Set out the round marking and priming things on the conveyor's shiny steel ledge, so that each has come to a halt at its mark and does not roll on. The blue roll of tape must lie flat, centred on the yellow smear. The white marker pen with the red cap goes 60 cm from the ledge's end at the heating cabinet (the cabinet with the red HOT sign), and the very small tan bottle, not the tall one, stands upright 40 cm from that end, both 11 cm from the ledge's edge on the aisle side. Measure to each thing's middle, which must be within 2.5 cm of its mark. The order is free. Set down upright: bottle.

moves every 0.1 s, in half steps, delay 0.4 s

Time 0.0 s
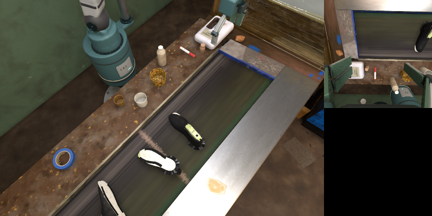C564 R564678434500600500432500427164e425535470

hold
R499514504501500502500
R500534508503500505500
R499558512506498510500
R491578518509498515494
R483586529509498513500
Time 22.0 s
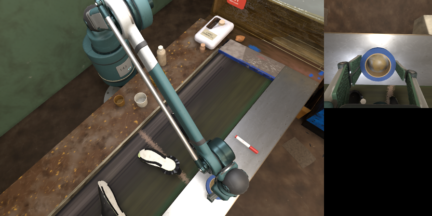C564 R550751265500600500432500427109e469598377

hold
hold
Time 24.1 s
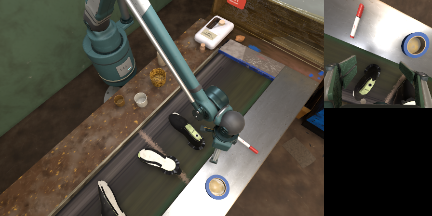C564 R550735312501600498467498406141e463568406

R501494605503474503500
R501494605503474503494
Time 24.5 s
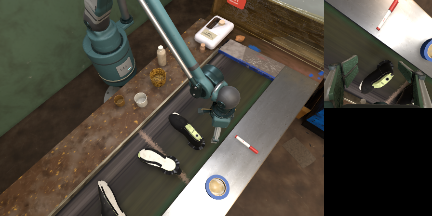C564 R550733336501600498487498401127e460560419

R501496605504474501500
R499496605504474501493
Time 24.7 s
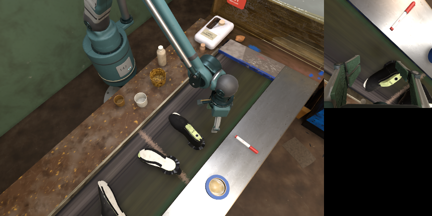C564 R550733345501600498494498400121e459556425

R499494605504476501500
R501496605504476501494
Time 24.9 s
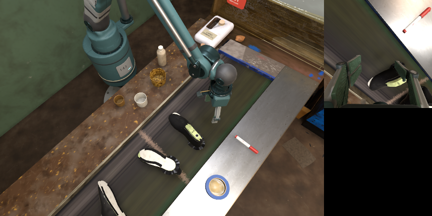C564 R550732360500600498507498400115e458553431

R501496605504474501500
R501496605504474501495
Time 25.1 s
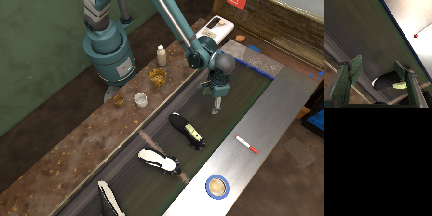C564 R550731372500600498517498402109e456551437

R499496605504474501500
R499496605505474503500
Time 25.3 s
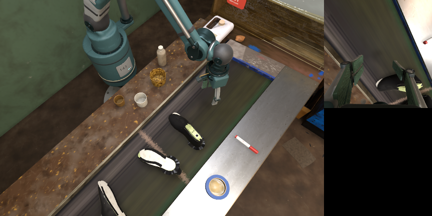C564 R550730383500600498527498404101e455548442

R501496605505476503500
R501498605503476503500
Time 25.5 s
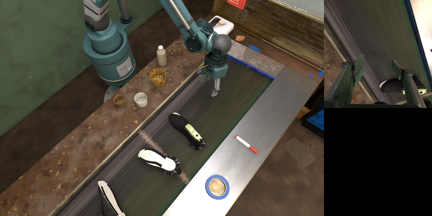C564 R550730395500600498536498407095e453547448

R499496607503474503500
R501498605505474503500
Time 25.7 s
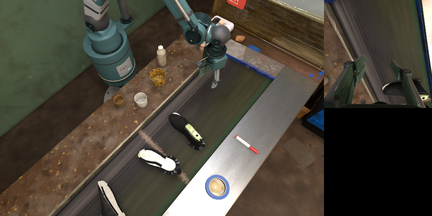C564 R550730404500600498543498410090e452545453

R501498605505474505500
R502500608504474507500
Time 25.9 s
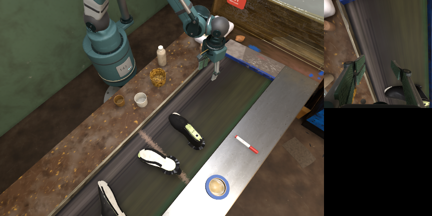C564 R550729419499600498554499416090e451544457

R502502608504476507500
R501504605504476507500
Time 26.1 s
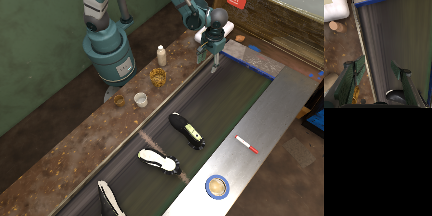C564 R550729428498600497560499420090e449543462

R499506603504476507500
R503512597505476505500
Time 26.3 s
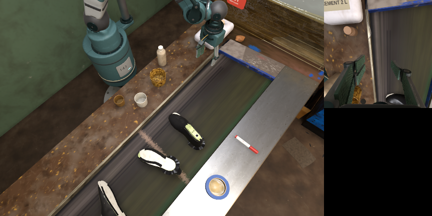C564 R550728440497600497568500426090e449542466

R502520583508480500500
R501526562510486494500
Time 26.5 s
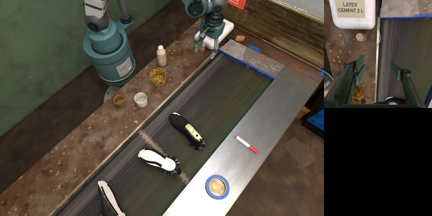C564 R550728455494600496576502435090e450542470

R503528532509492488500
R504526509508498485500
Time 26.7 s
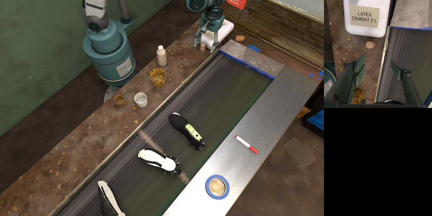C564 R550729464492600495581504441090e451543475

R502514500507500489500
hold
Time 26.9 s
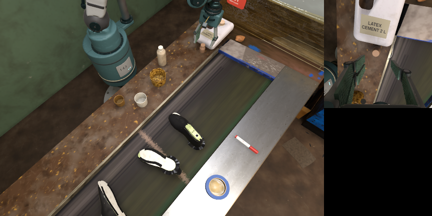C564 R550731476491600495586505450090e453543478

hold
hold
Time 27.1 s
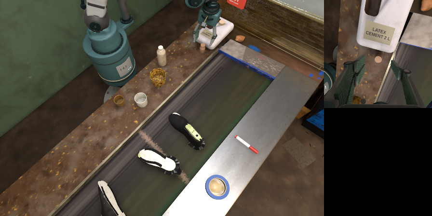C564 R550734480496600497588502453090e454544479

R500520500
R500542500
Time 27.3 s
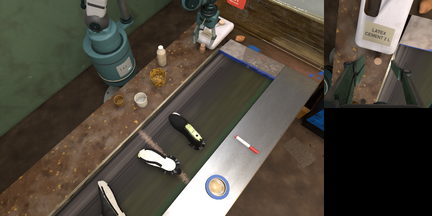C564 R550736480500600499588500453090e454544479

R500554502
R500554502
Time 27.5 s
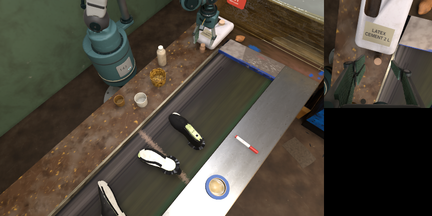C564 R550736480500600500588500453090e454543478

R500544500
R498526500
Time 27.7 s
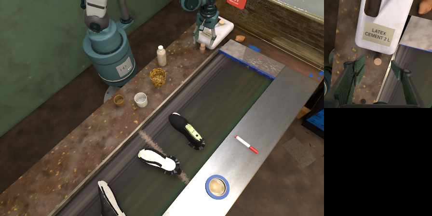C564 R550738480500600500588500453090e455544478

R500512502
hold
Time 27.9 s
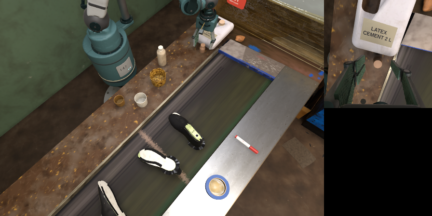C564 R550744480501600500588499453090e461547478

hold
hold
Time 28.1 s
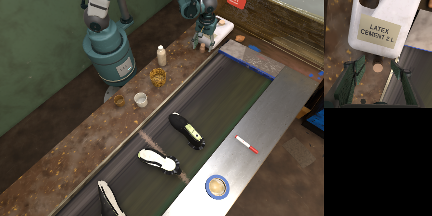C564 R550749480501600500588499453090e467550479

R500500500500500500460
R500500500500500500460
